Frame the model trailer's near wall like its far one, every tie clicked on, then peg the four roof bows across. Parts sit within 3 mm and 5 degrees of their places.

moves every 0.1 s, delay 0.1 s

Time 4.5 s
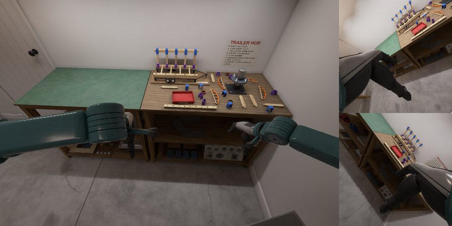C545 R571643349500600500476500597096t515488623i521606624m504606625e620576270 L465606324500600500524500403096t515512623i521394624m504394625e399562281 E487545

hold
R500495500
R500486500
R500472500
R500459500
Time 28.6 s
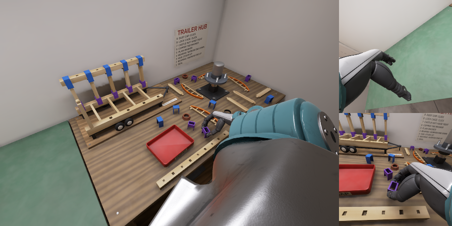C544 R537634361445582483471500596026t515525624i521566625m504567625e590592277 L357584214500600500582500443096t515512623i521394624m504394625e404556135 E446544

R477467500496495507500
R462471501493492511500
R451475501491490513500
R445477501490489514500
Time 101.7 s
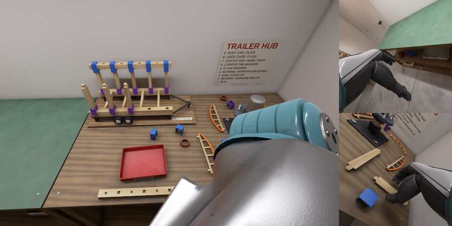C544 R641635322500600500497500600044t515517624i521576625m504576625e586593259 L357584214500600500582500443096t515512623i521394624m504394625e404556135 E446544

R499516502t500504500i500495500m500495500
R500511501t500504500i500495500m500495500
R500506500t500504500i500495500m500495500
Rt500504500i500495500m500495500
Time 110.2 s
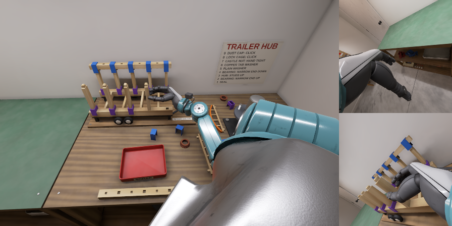C544 R479603385400498496496501600037t515519624i521571625m504571625e548617294 L356584214500600500582500443096t515512623i521394624m504394625e404557135 E446544

R513500500i500503500e510498499
hold
hold
hold
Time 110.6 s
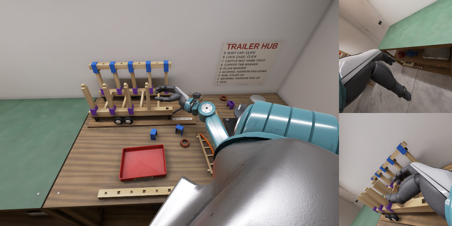C544 R483603385400498496496501600044t515517624i521576625m504576625e551616294 L357584214500600500582500443096t515512623i521394624m504394625e404557135 E446544

hold
hold
hold
R501498491
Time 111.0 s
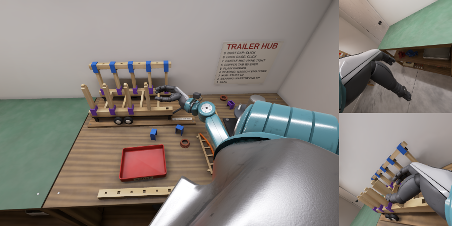C544 R483603385400498496496501600044t515517624i521576625m504576625e551616294 L356584214500600500582500443096t515512623i521394624m504394625e404557135 E446544

R503494480e516497484
R506489463e533492472
R508485448e549483464
R509483441500500500500e552476460
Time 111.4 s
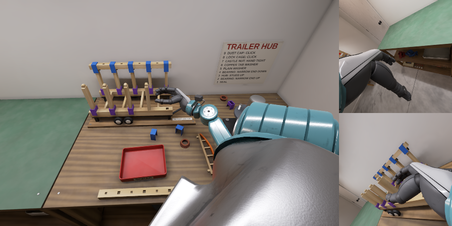C544 R484600377400499496496501600044t515517624i521576625m504576625e558615287 L356584214500600500582500443096t515512623i521394624m504394625e404557135 E446544

R508483443e545472462
R506487456e533476472
R503492472e522482484
R501496487e511490494
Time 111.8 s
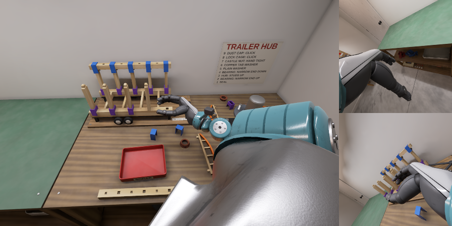C544 R488593353400499497497501600044t515517624i521576625m504576625e579602271 L356584214500600500582500443096t515512623i521394624m504394625e403557136 E446544

Re503497499
hold
hold
hold
